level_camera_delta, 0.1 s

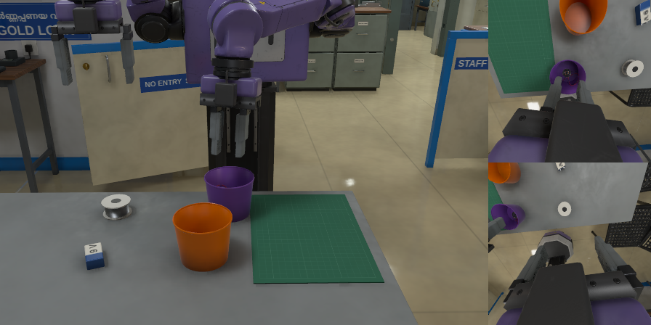R -249 181 770, 0 100 0, -100 0 -9, 94. L -28 298 731, -6 98 -17, -97 -2 22, 32. Camera 428, 0 41 91, 100 0 0

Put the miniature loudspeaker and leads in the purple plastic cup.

R500500500 L502475502502499501500
